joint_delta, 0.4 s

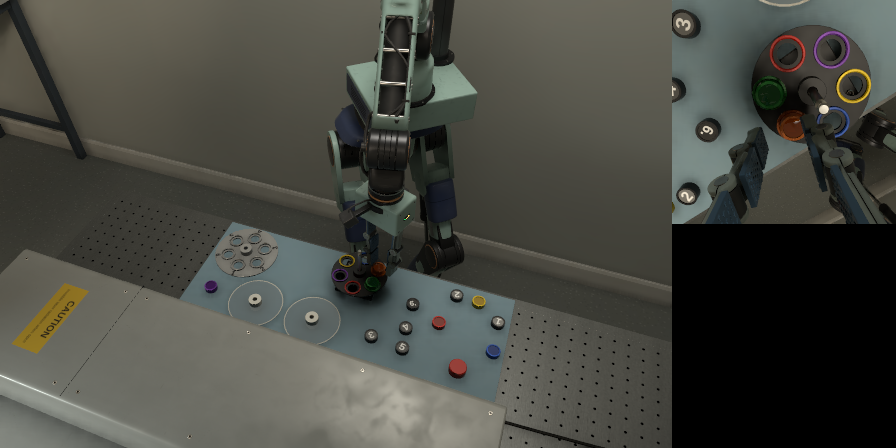R joints 27 31 1 106 -1 42 32, 462 -212 71, 1 0 -100, -84 -54 -1, 35. Torso joints 382. Camera 1124 -484 941, -66 18 -73, 29 96 -2

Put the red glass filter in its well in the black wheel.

R425567500371499563574500
